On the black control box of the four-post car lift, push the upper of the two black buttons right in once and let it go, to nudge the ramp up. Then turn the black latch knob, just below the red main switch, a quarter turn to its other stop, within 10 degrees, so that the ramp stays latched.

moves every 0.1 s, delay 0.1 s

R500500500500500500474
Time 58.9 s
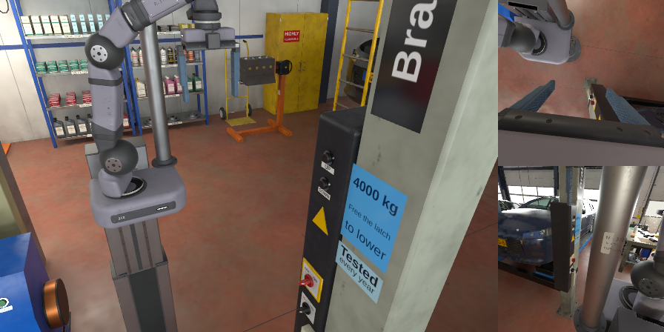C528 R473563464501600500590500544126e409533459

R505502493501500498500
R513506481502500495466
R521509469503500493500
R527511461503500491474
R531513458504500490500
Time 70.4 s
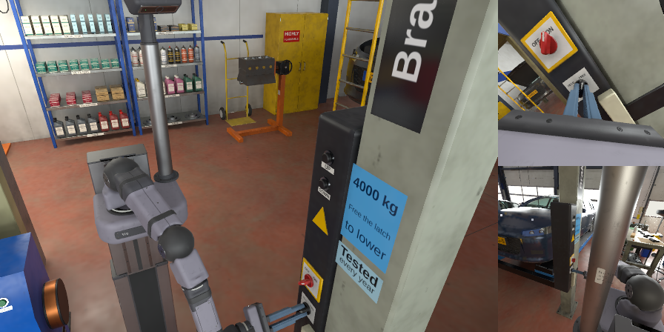C528 R544710414589499545535565432011e454643407

R500502498464501485500
R500502498457501481500
R500501499454501480500
R500501499452501479500
R500501500453500479500
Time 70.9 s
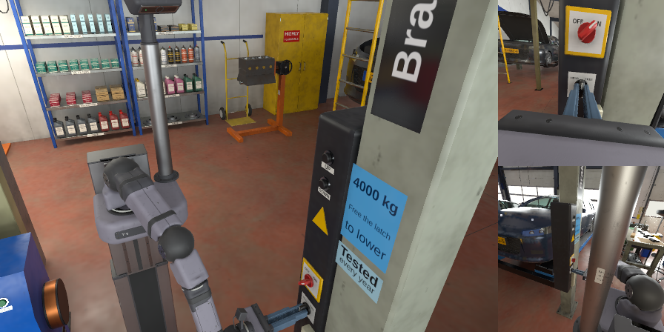C528 R544710413589500545543476413011e454643407

R500501500455500480500
R499501500462501484500
R499502501472501488500
R499502501484500493500
hold
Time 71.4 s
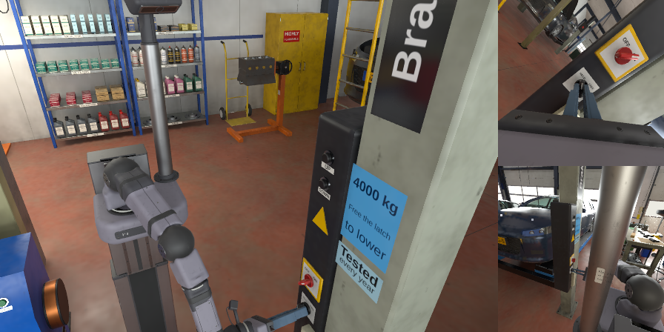C528 R544710413590500544531428437011e454643407

hold
R498502501499500500525
hold
R497501500
R496499498
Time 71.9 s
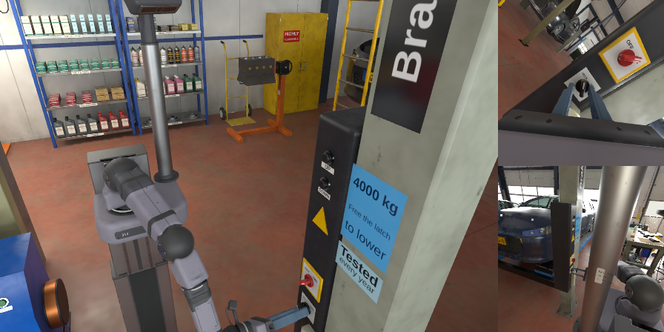C528 R543710413590501544531428438036e453643407

R490499495499500501500
R482498491499500503514
R471497486498500504500
R463495483498500505515
R460492482498500505500
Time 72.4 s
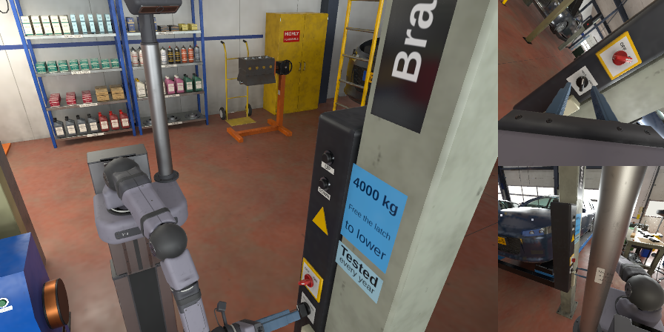C528 R529709406590508543535428440065e448635400

R462490483498500505515
R469491486498499504500
R478492490498499503500
R489496495499499502500
hold
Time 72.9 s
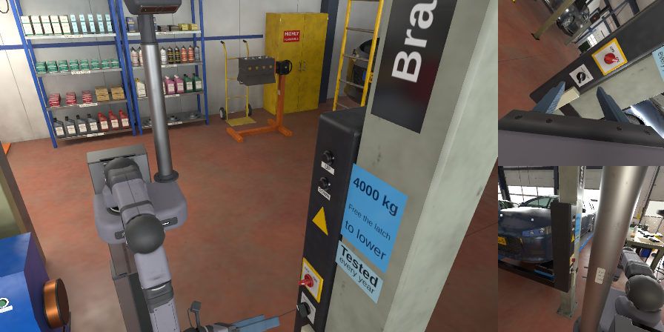C528 R517705400589514544540429443080e439624393

R500500500
hold
hold
hold
hold
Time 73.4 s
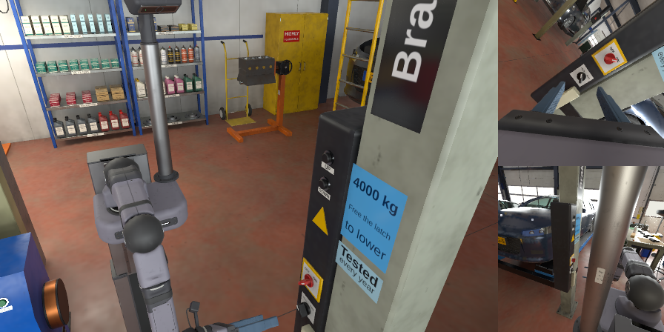C528 R517705400589514544540429443080e439624393

hold
hold
hold
hold
hold
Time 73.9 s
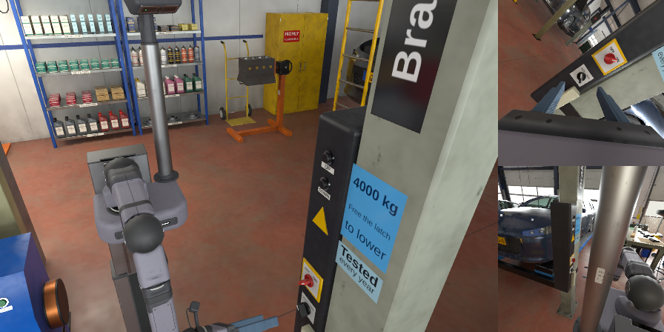C528 R517705400589514544540429443080e439624393

hold
hold
hold
hold
hold
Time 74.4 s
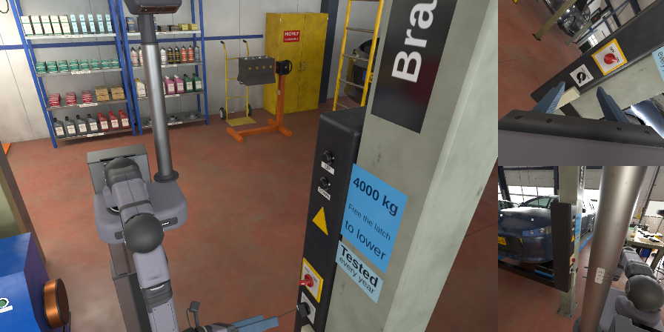C528 R517705400589514544540429443080e439624393

done
